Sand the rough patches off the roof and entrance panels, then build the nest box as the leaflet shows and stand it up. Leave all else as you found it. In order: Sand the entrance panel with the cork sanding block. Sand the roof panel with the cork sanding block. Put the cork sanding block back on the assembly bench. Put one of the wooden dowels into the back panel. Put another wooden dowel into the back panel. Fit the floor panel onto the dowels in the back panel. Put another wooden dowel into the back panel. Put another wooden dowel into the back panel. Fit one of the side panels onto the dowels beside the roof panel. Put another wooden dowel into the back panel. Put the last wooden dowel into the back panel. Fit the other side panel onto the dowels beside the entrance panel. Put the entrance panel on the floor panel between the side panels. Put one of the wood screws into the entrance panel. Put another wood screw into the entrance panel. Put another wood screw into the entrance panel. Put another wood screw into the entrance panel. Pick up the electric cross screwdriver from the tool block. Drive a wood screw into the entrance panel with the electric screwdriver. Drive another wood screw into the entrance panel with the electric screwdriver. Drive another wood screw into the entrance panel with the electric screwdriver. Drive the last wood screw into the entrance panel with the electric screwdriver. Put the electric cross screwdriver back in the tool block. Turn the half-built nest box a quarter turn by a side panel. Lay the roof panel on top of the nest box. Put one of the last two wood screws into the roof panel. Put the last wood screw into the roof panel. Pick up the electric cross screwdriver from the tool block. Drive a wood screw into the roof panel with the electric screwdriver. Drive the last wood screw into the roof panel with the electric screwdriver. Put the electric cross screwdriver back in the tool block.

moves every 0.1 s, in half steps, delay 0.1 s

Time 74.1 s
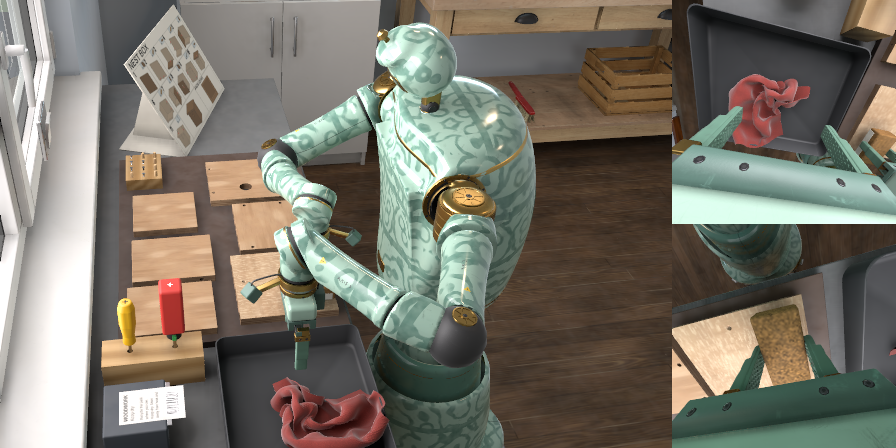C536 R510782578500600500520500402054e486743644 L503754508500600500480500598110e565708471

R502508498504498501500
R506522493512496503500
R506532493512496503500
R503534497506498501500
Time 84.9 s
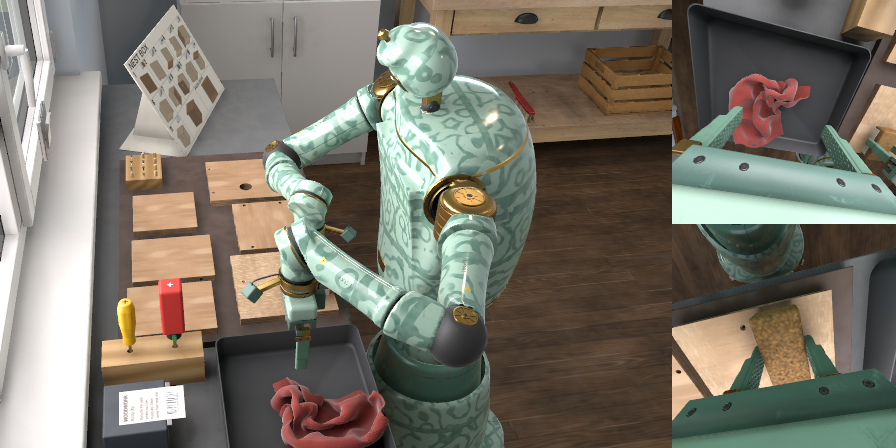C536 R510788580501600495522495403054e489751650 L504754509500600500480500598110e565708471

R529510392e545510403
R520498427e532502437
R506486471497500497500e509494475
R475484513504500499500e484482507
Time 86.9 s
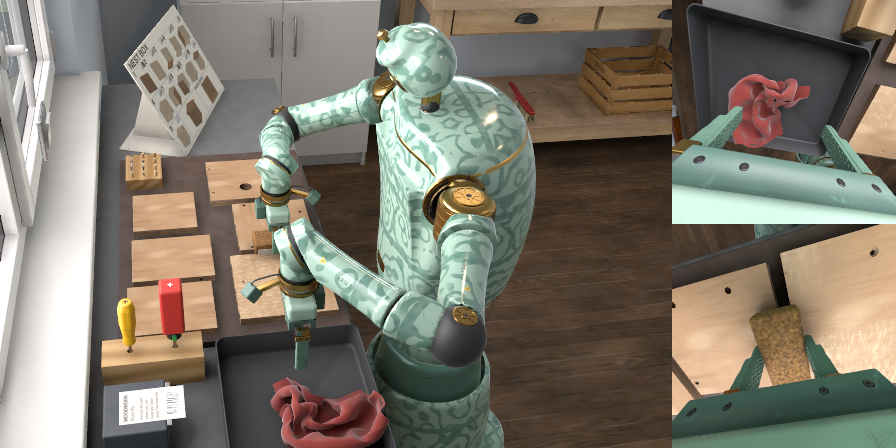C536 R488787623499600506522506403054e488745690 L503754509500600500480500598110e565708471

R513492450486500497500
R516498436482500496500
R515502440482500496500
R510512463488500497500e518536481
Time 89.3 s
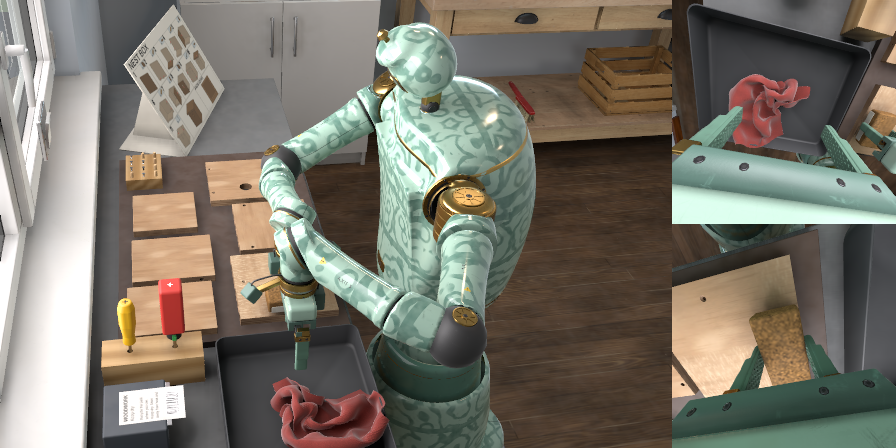C536 R499786574498600505522506403054e489745641 L503754508500600500480500598110e565708471

R490518545e495520542
R477510587e480514584
R469510616e477508606
R470508620506500501500e484502611
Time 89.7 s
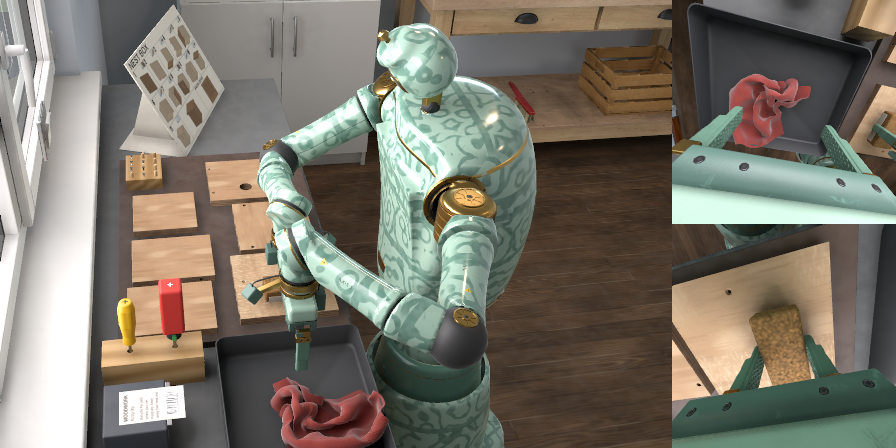C536 R495788589499600504522504403054e486748657 L504754509500600500480500598110e565709471

R473508619e495500611
R473508619e504500615
R470508620e514500617
R472506613e520498609
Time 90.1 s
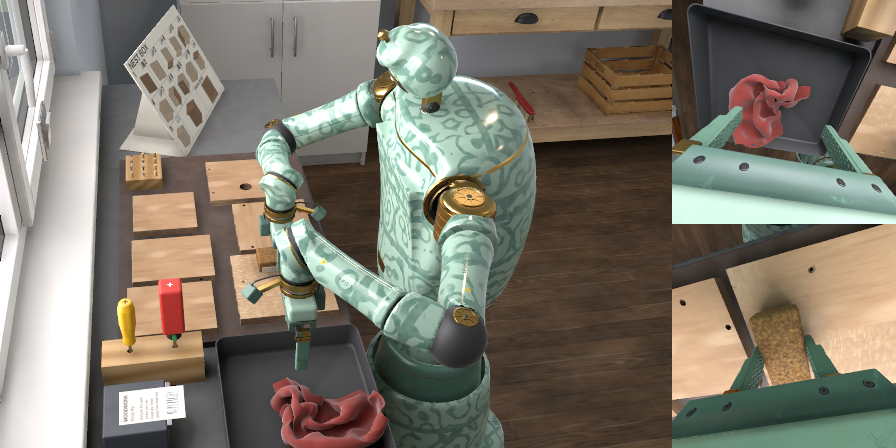C536 R490788613499600505522505403054e487748681 L504754508500600500480500598110e565708471

R481496578
R495484532504500501500
R506482483496500499500
R512492452486500497500
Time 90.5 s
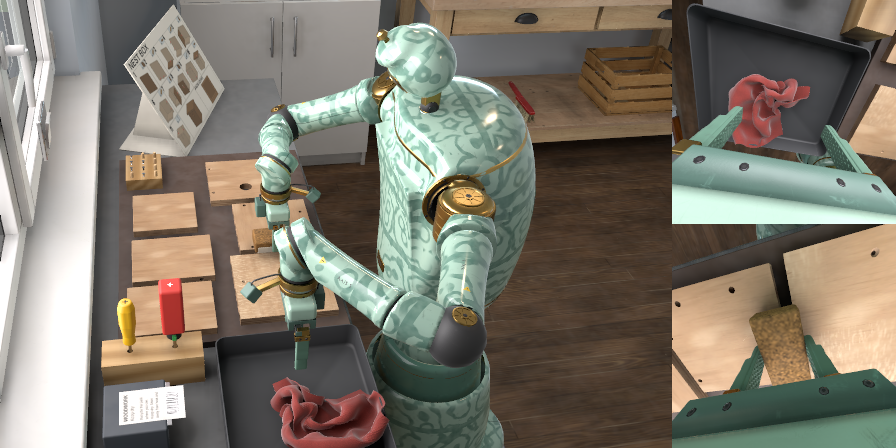C536 R488786621499600505522505403054e488745689 L503754508500600500480500598110e565708471

R515500438480500496500
R515502440480500496500
R510512463
R503522488e521532496
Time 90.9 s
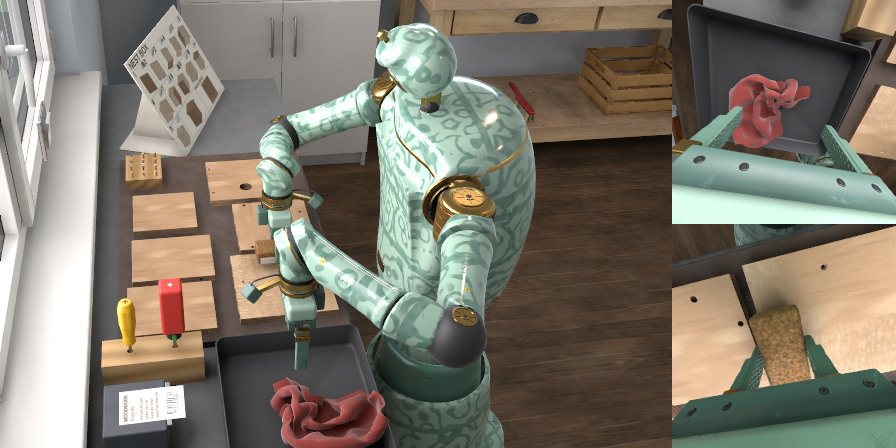C536 R491787610502600494522494403054e489751683 L503754508500600500480500598110e565708471

R500516502e518524504
Re509514504
hold
R500510502498500500500
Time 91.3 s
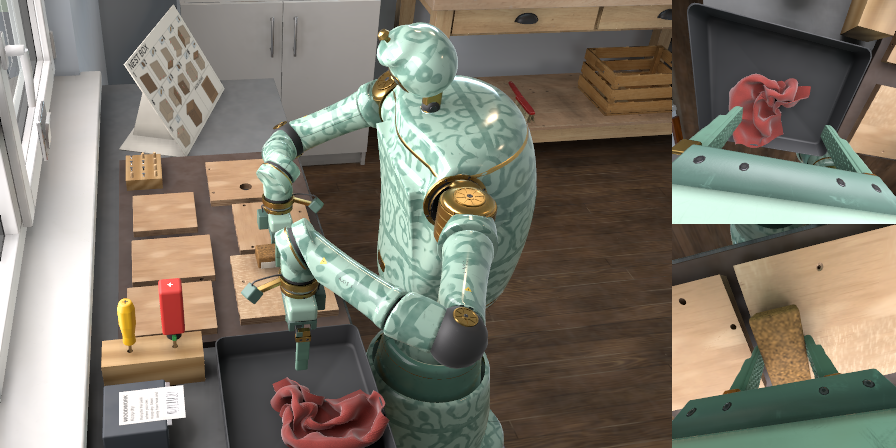C536 R491788609502600494522494403054e490753682 L504754508500600500480500598110e565708471

hold
hold
R511510457
R523510411
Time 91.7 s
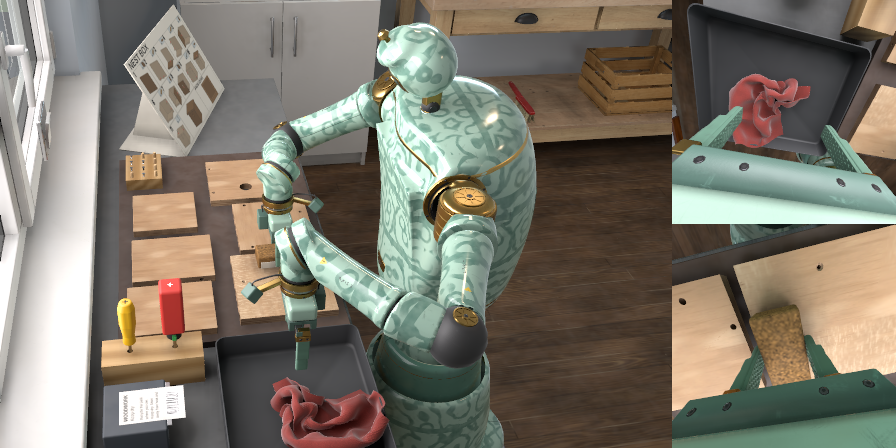C536 R491788607502600494522494403054e490753679 L504754509500600500480500598110e565708471

R529510383
R531510382e512514388
R531510386e523516390
R533510384e532514390
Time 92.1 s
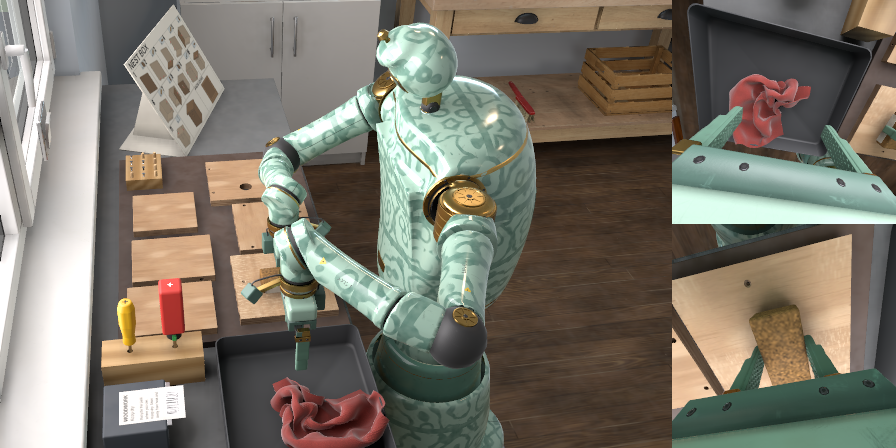C536 R496788583501600495522495403054e489752655 L504754509500600500480500598110e565708471

R531510384e537510393
R530508390e542504401
R520496427e530498437
R507486469496500499500
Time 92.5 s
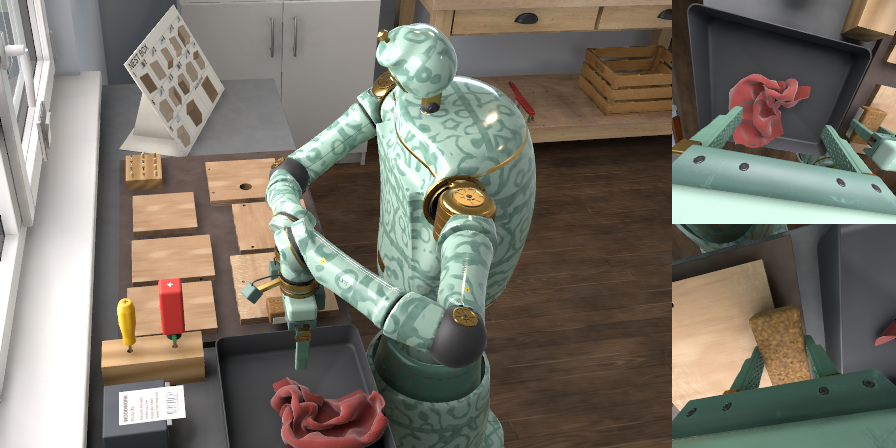C536 R501788562501600495522494403054e495751635 L504754508500600500480500598110e565708471

R475484513504500501500
R447490540514500503500
R432498551518500504500
R432502549518500504500
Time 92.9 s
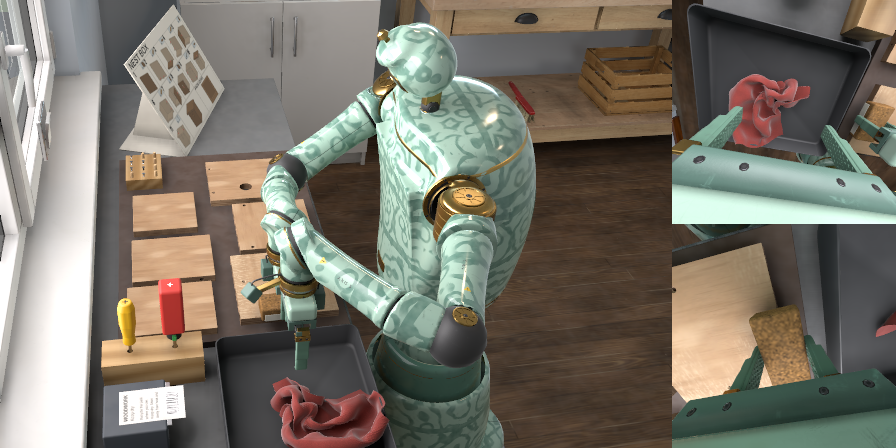C536 R494786567500600500522500403054e492748636 L504754508500600500480500598110e565708471

R459512530512500503500
R484520517
R488516545e494520540
R479510588e480518584
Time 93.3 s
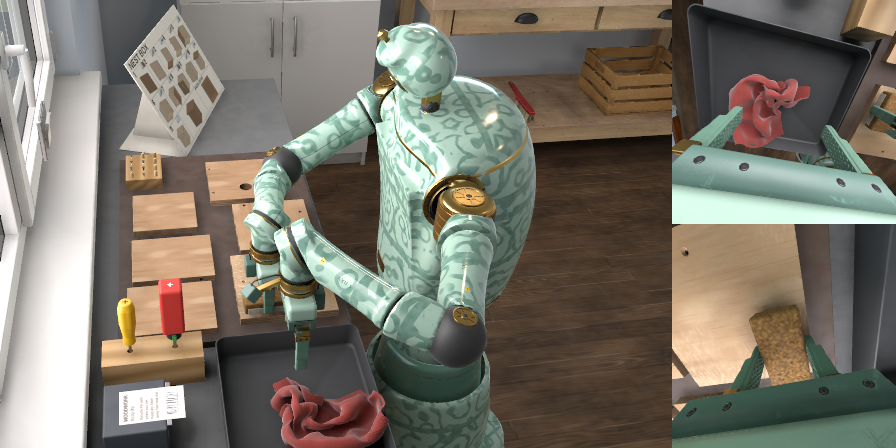C536 R487788573499600506522506403054e489746640 L504754508500600500480500598110e565708471

R471508615e477512606
R470508620e483504609
R473508617e491504609
R473508617e501502609
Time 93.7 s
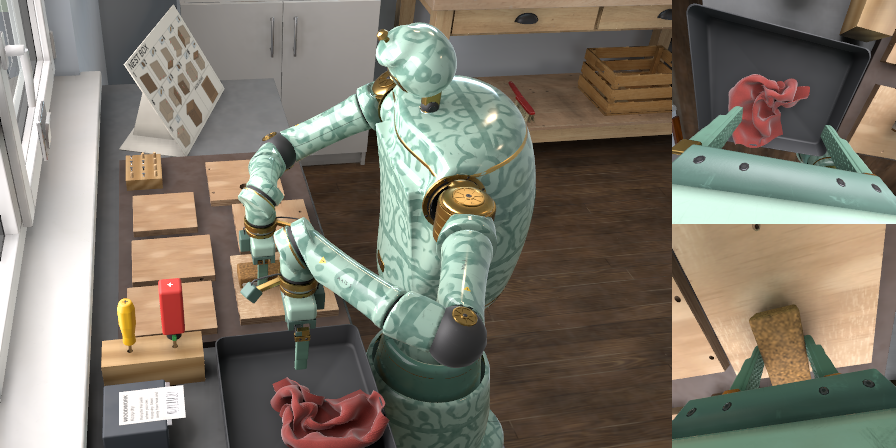C536 R481788598499600505522505403054e486748666 L504754508500600500480500598110e565709471

R473508619e510502608
R474506613e516500599
R484494576
R493482531
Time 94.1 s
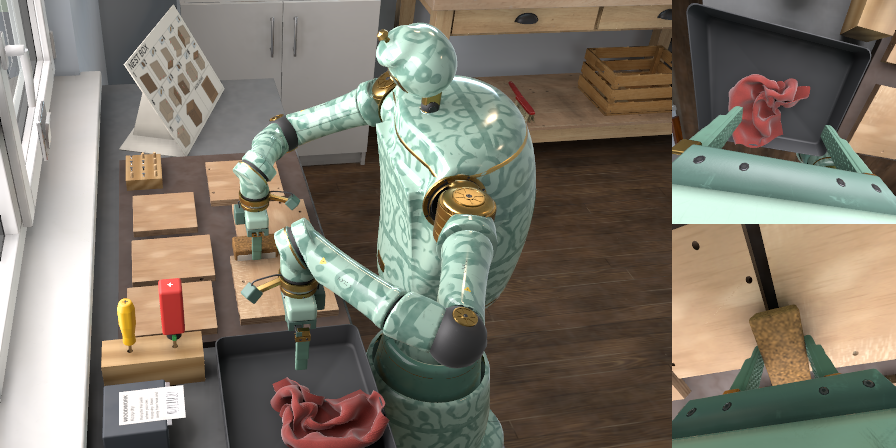C536 R476788619499600506522506403054e488748686 L504754509500600500480500598110e565709471

R506482483496500501500
R514492452486500497500
R518500436480500496500
R515502440480500496500
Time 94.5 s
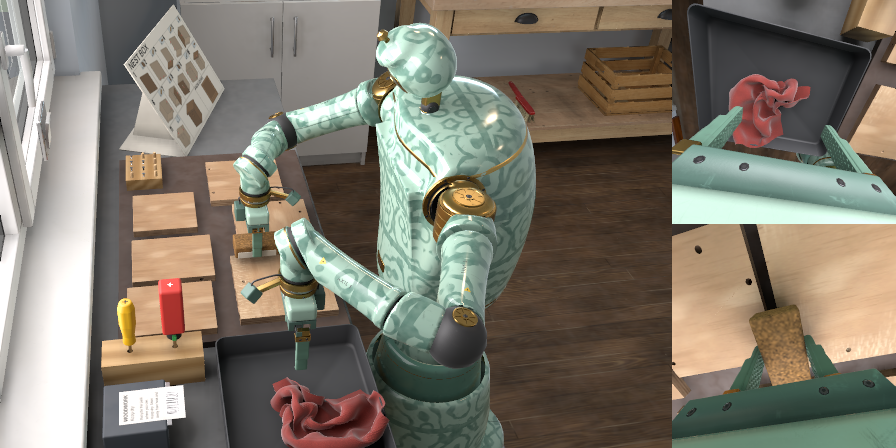C536 R478786612501600499522499402054e488749682 L504754508500600500480500598110e565708471

R510512463e519534478
R502522490e520532492
R500518502e512520501
hold
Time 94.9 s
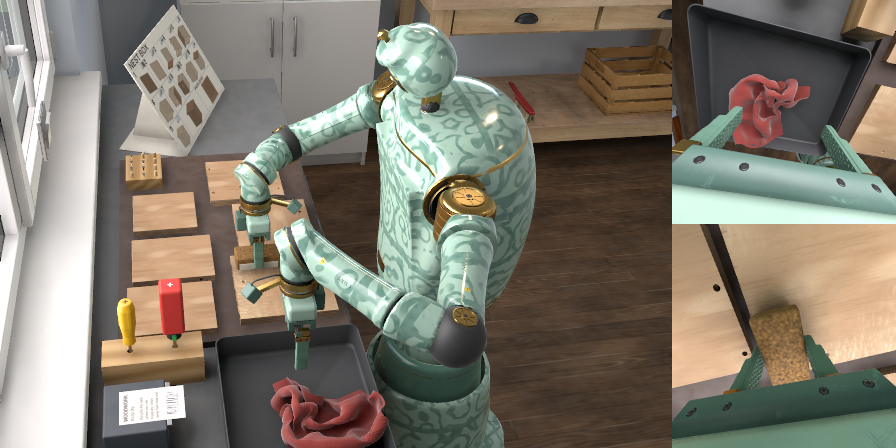C536 R479788607502600494522493403054e490754679 L504754508500600500480500598110e565708471

hold
hold
R511508457
R523510411
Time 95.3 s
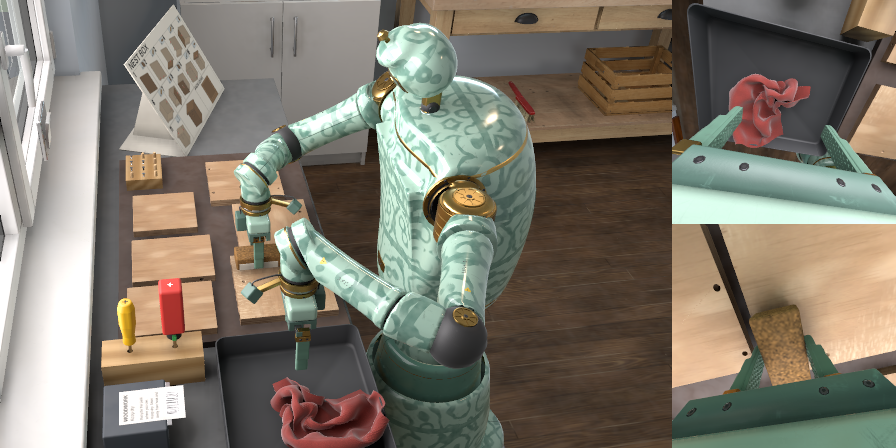C536 R479788607502600494522494403054e490754678 L504754509500600500480500598110e565709471

R529510383e504510395
R531510382e515512393
R531508384e523510390
R531510386e531506394
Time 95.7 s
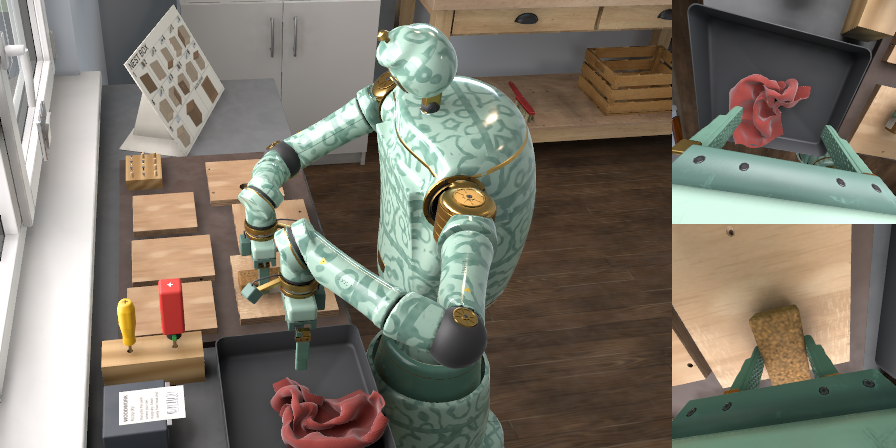C536 R485788580501600495522495403054e489752652 L504754509500600500480500598110e565709471

R531510386e537500395
R531508392e541494402
R522496427496500499500
R510484472
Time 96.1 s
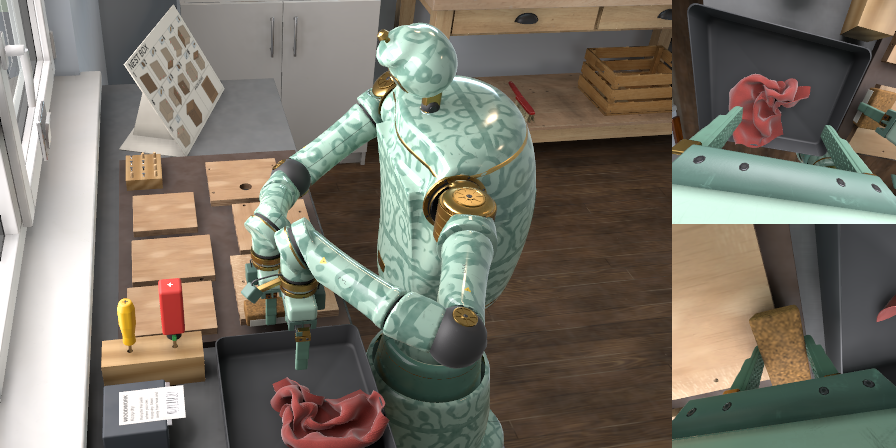C536 R490788561502600495522495403054e494750635 L504754508500600500480500598110e565708471

R496482518504500501500
R487490550514500503500
R486498565520500504500
R485502562520500504500
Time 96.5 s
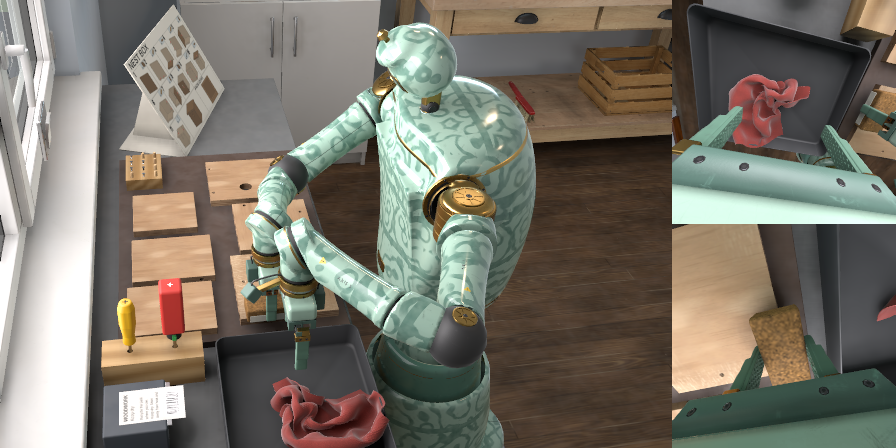C536 R488786567500600501522501403054e491747637 L504754508500600500480500598110e565708471

R492512537
R496522520
R490518545502500500500
R479508588e480516584
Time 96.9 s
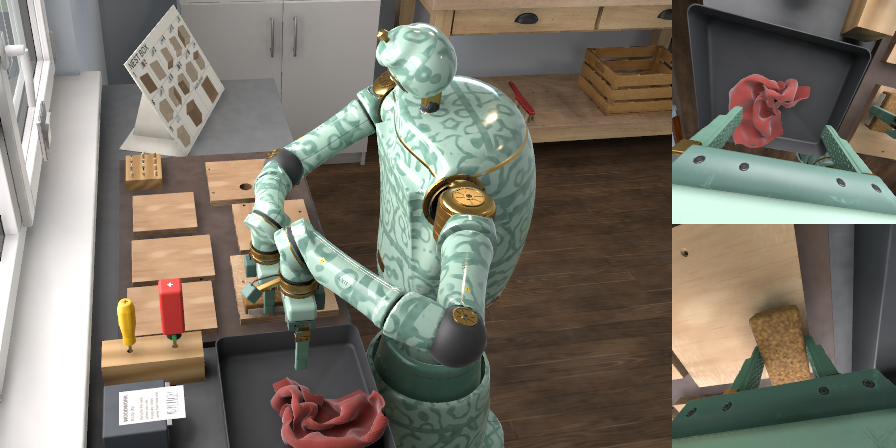C536 R487788574499600505522505403054e489747643 L504754508500600500480500598110e565708471

R469508616e477514606
R470508620e483508609
R471508618e491504610
R471508618e501502611
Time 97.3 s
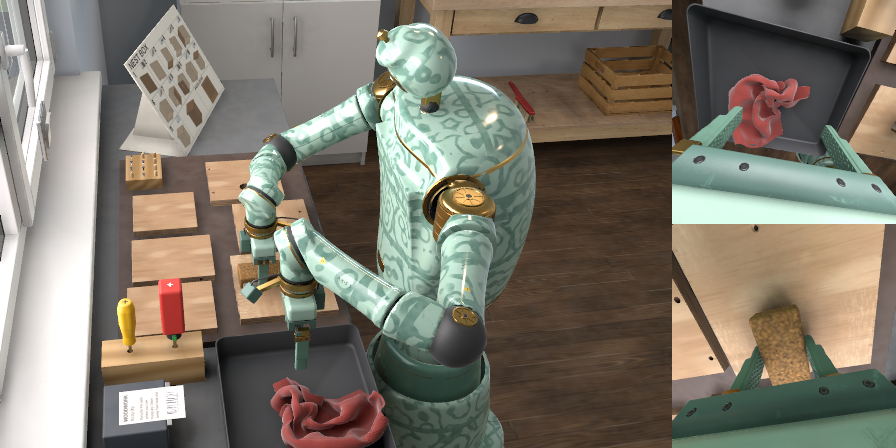C536 R482788595499600505522505403054e486749660 L504754509500600500480500598110e565709471

R470508620e510502608
R473504615e515500601
R481494578e508490567
R493482531502500502500
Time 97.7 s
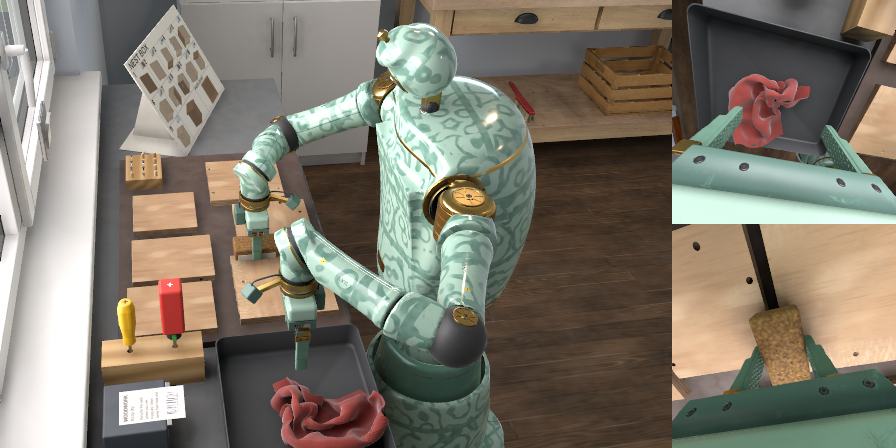C536 R476788619499600506522506403054e489749685 L503754509500600500480500598110e565709471

R504482482494500499500
R512492452486500497500
R516498436482500496500
R515502440482500496500
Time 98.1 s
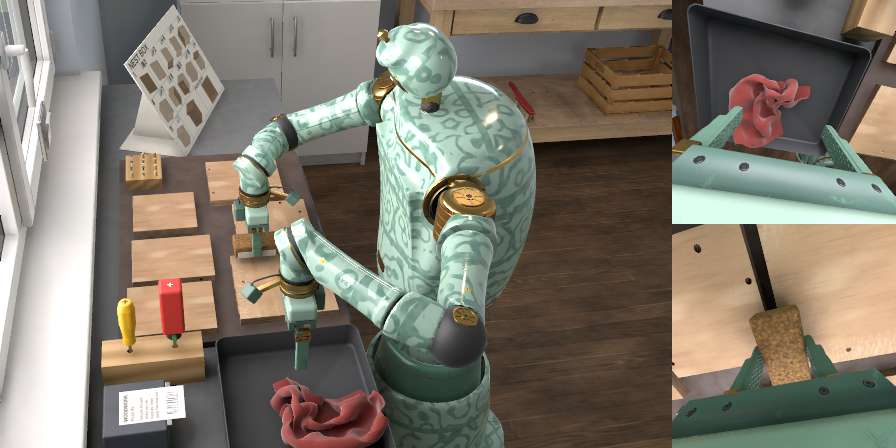C536 R478786612501600498522498403054e488750681 L503754508500600500480500598110e565708471

R510512463488500497500
R504522491e520532494
R500518502
hold
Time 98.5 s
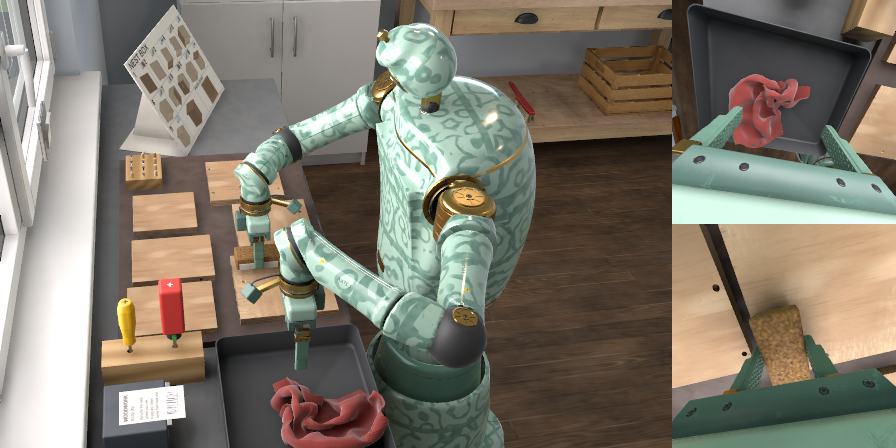C536 R479788607502600494522493403054e490755678 L504754508500600500480500598110e565708471

hold
hold
R511508457
R523508413
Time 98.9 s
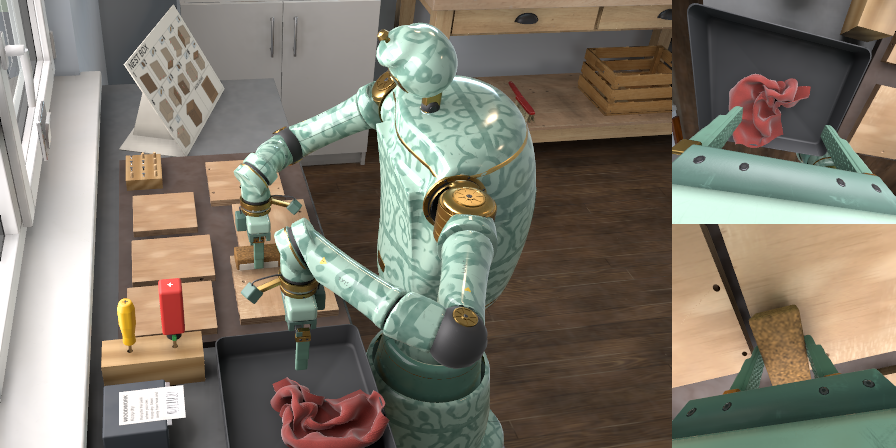C536 R479788604502600494522494403054e490754675 L504754509500600500480500598110e565708471

R531508384e505510393
R531508384e515512391
R531508384e523508390
R531510384e529502392
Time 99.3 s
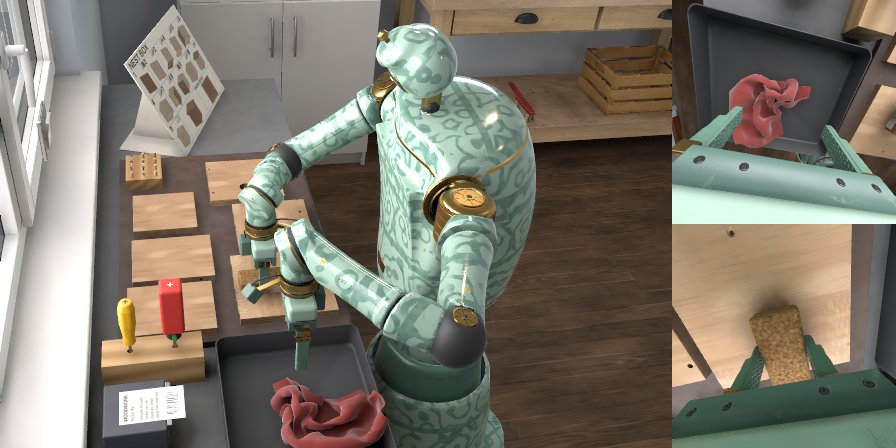C536 R484788583501600495522495403054e489754658 L504754508500600500480500598110e565709471

R531510384e537498393
R529508392e542494401
R520496427
R510484472498500500500
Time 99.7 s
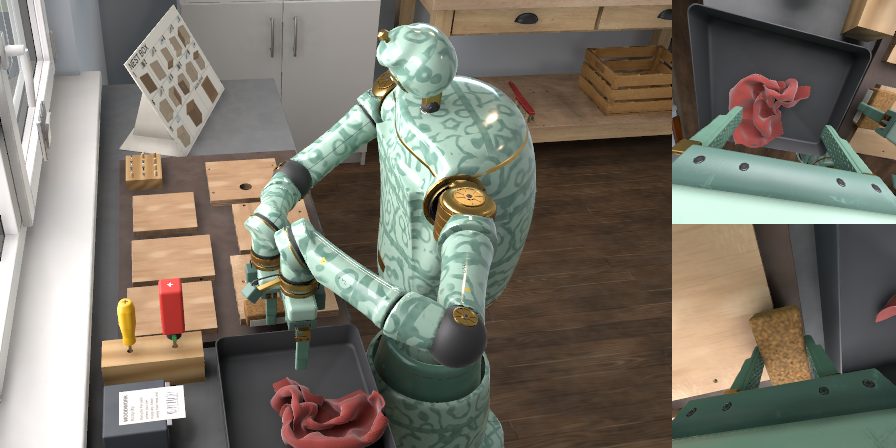C536 R490788559501600495522494403054e496751632 L504754508500600500480500598110e565708471

R496482518504500501500
R489490551514500503500
R484498564520500504500
R485502562520500504500
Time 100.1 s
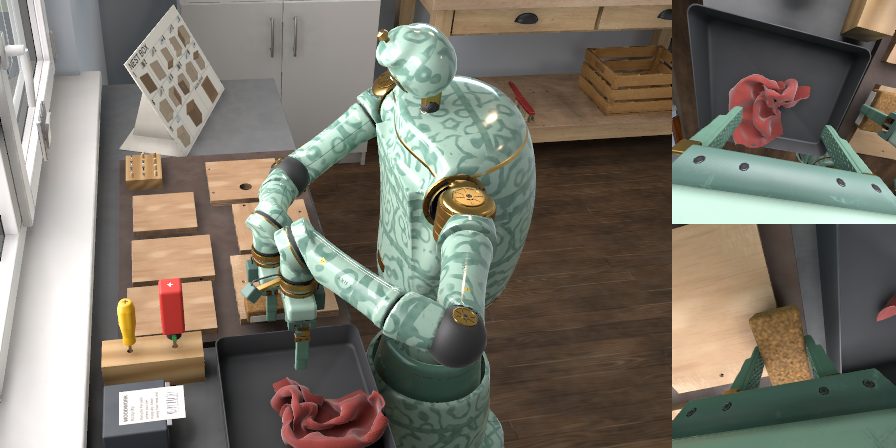C536 R488786567500600501522501403054e492748636 L504754508500600500480500598110e565708471

R492512539e477480524
R495520522
R488516545502500500500
R479508588
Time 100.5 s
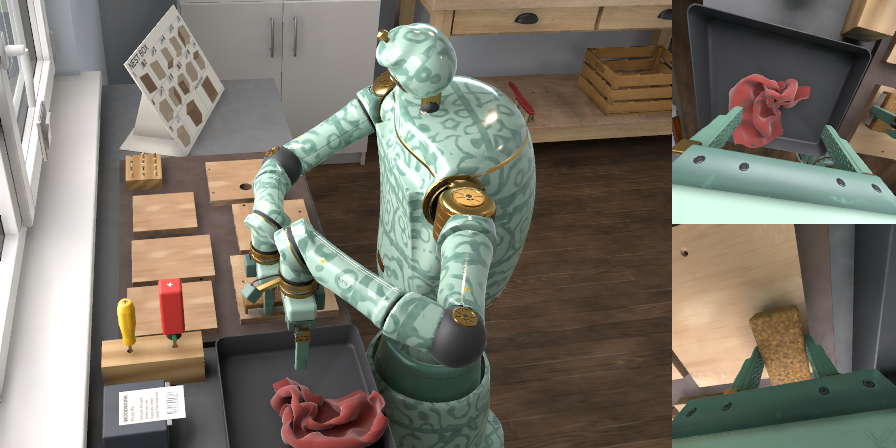C536 R487788574499600505522506403054e488746643 L504754508500600500480500598110e565708471

R471508617
R470508620e484508611
R471506618e495508611
R471506617e501506609
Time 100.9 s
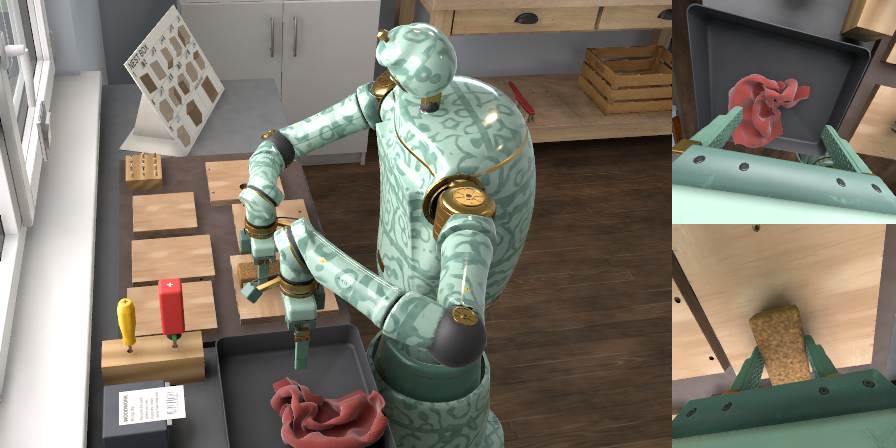C536 R481788598499600505522505403054e485747666 L504754508500600500480500598110e565708471

R471506618e510502608
R474504613
R482492576
R493482531502500500500
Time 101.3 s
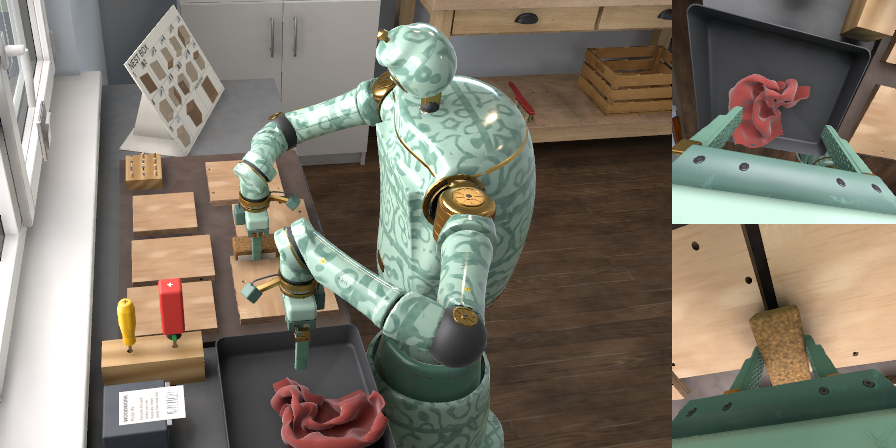C536 R476788619499600506522506403054e487747686 L504754509500600500480500598110e565708471

R504482482494500499500
R512492453486500497500
R515498438482500496500
R515502440482500496500e512534464
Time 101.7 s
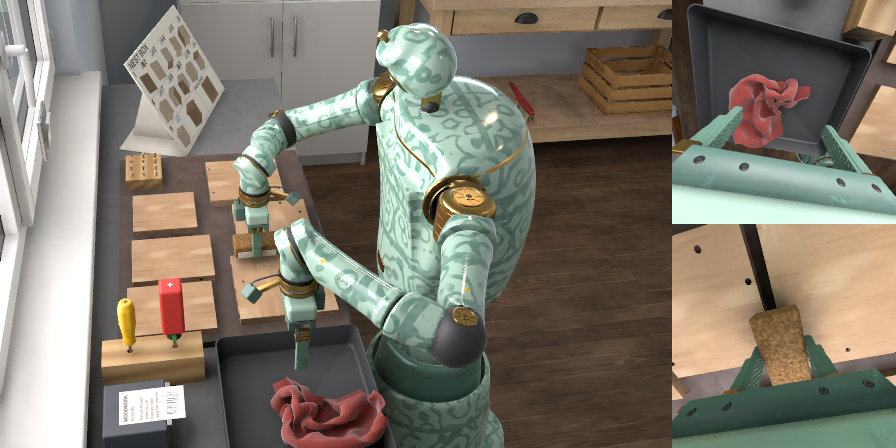C536 R478786612501600499522499403054e487748682 L504754508500600500480500598110e565708471

R510514463488500497500
R504522491
R500516502
hold
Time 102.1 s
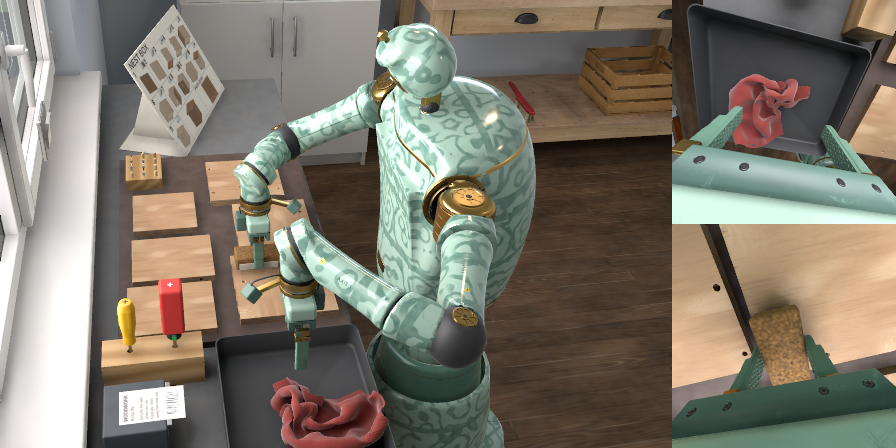C536 R479788607502600494522493403054e489752679 L504754508500600500480500598110e565708471

hold
hold
R512508455
R523508411
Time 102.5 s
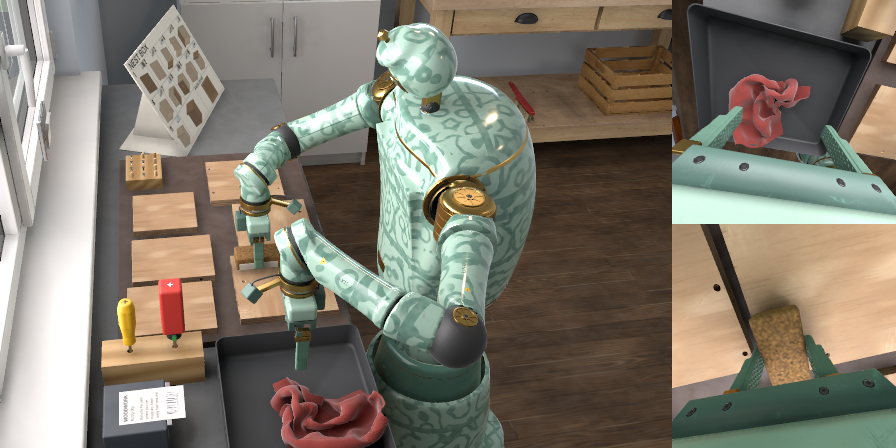C536 R479788607502600494522494403054e489752679 L504754509500600500480500598110e565708471

R529508383e505510393
R529508383e515512393
R531508384e521508392
R533508384e527504391
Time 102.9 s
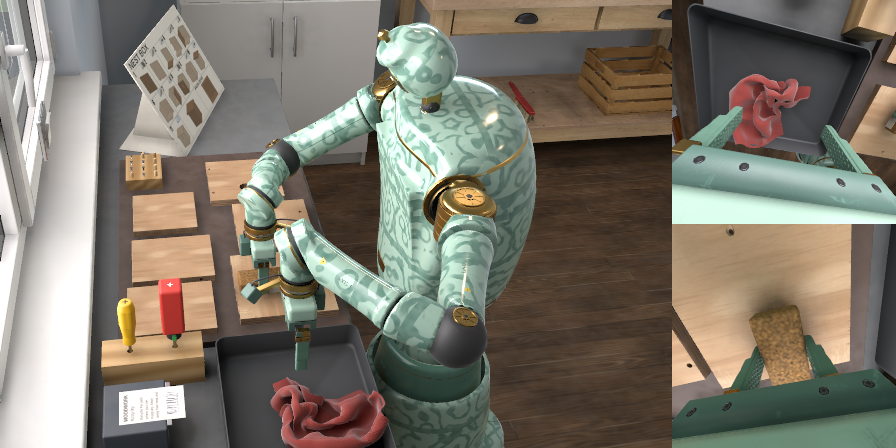C536 R484788583502600495522495403054e488752659 L504754508500600500480500598110e565708471

R531508384
R529506392
R519496428
R511478470
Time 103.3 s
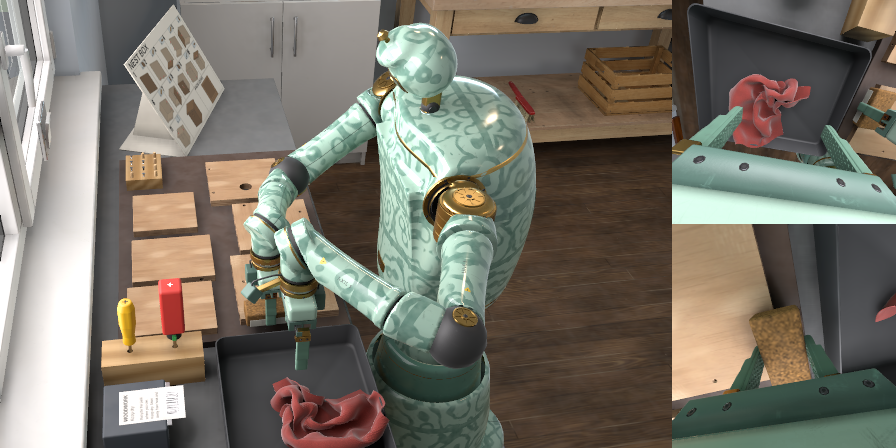C536 R490788559502600495522494403054e494749633 L504754508500600500480500598110e565709471

R504448493
R502430498
R502450500
R500480500
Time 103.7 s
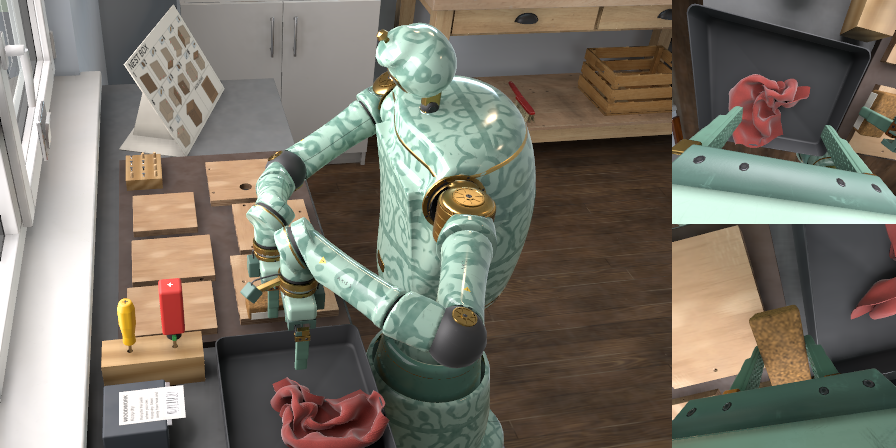C536 R490778558501600493522493403054e492743632 L504754509500600500480500598110e565709471

hold
hold
R496506530504500501500e493510521
R489514559508500502500
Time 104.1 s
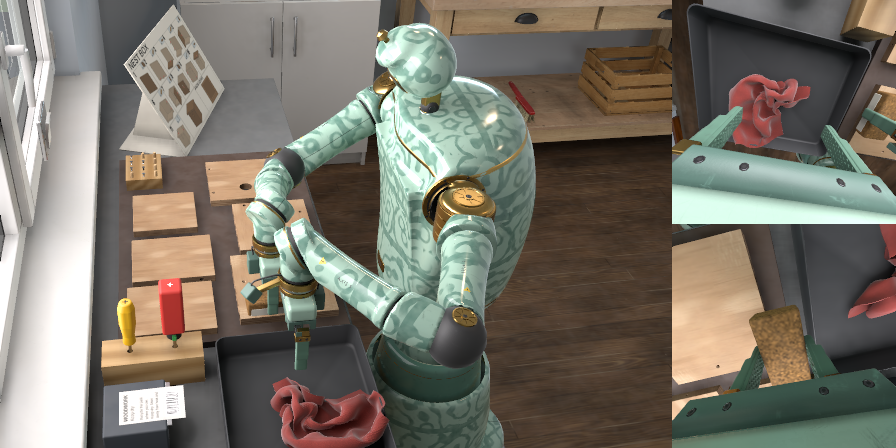C536 R490777559501600494522493403054e491741632 L504754508500600500480500598110e565709471

R485522570508500502500
R487524563508500502500
R492516537
R497506514504500499500
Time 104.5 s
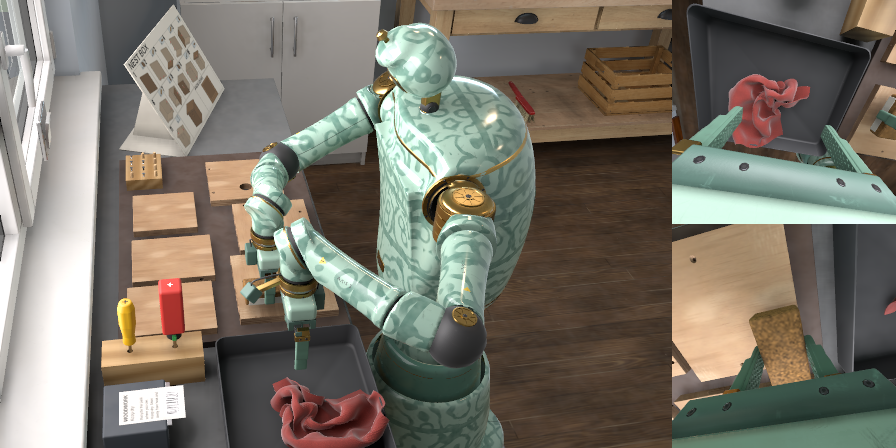C536 R487781572500600499522499402054e487744643 L503754509500600500480500598110e565709471

hold
hold
hold
hold
R499516496508502502500
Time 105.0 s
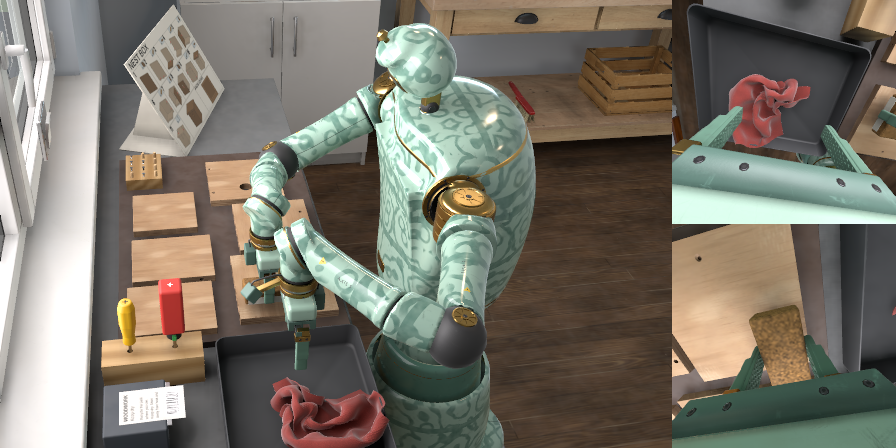C536 R487782572501600500522500402054e487744643 L504754508500600500480500598110e565709471

R496532491514502503500
R497538493512502503500
R500534498
R502520500
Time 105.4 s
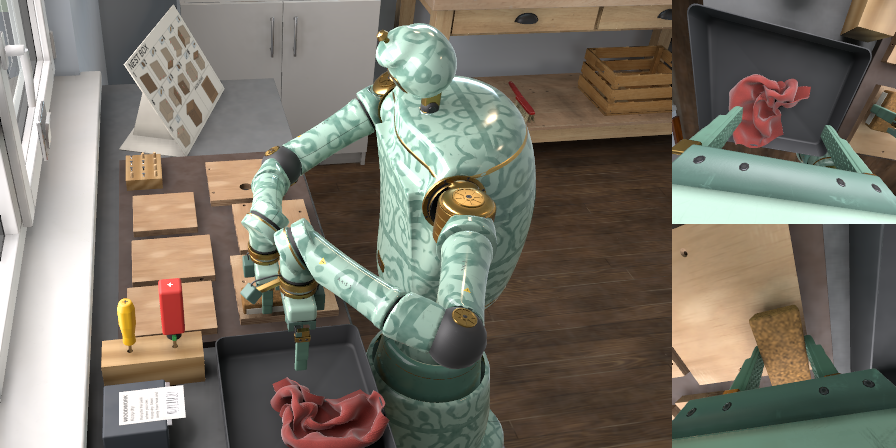C536 R486788571500600507521507402054e489744639 L504754508500600500480500598110e565709471

hold
hold
R490512549e491516543
R478512593
